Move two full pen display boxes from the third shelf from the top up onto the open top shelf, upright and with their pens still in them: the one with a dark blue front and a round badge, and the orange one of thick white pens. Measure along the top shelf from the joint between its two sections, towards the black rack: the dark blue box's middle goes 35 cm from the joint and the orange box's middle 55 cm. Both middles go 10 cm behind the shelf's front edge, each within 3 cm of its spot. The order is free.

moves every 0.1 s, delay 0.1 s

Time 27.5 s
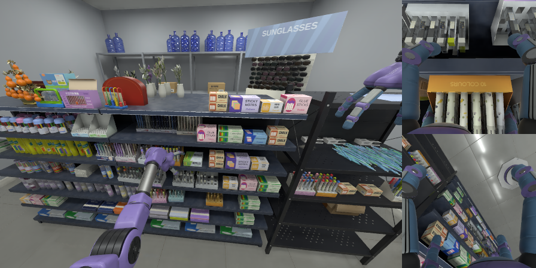C525 R648540358500600500401500484196t500390679i609500679m500609679r391500679 L446652446507573568424548456195t500603680i583500682m504385674r382504672

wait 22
L500500500
L500499500
L500496499
L500493498
L500491498
L500489498
L500489498
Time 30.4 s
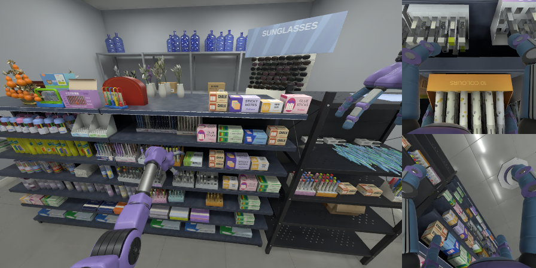C525 R648540358500600500401500484196t500390679i609500679m500609679r391500679 L446650445507574567424548456195t500603680i583500682m506387675r384505673

L500490498
L500491498
L500492498
hold
hold
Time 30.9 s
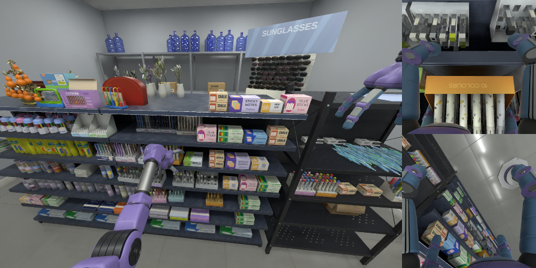C525 R648540358500600500401500484196t500390679i609500679m500609679r391500679 L446646444507574567424548456195t500603680i583500682m507388675r384506673

hold
L500498500
hold
hold
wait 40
L499499492
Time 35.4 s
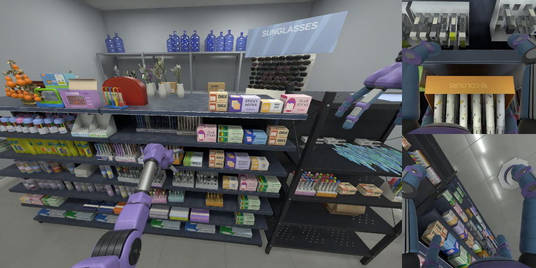C525 R648540358500600500401500484196t500390679i609500679m500609679r391500679 L446646444507574567424548456195t500603680i583500682m507388675r384506673

L498499485
L498501481
L499500482
L498500481501501500500
L497499479
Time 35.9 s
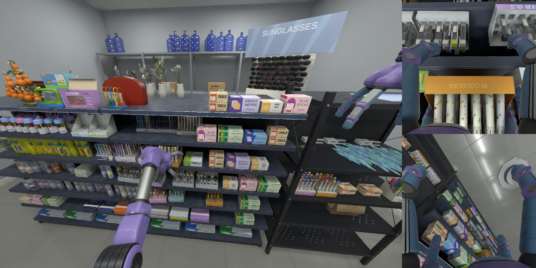C525 R648540358500600500401500484196t500390679i609500679m500609679r391500679 L445646436507573568424548456195t500603680i583500682m507388675r384506673

L496499477500502500500
L497498477500503500500
L496498477500503500500
L496498477500503500500
L495498477500503500500
